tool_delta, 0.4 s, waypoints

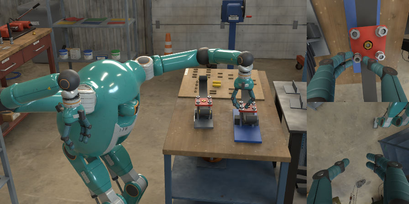R -292 653 1121, 0 100 0, 54 0 84, 40, tips 0 -29 145, 12 28 146, -12 28 146. L 402 759 1604, 0 100 1, 95 1 -31, 21, tips 0 20 146, 12 -19 147, -12 -19 146. Base. Camera 886, -1 41 91, 100 4 0

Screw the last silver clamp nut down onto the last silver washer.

R500500500500500500501t500500500i500500500m500500500 L502499500500500392501t500500500i500499500m500500500 B500500500
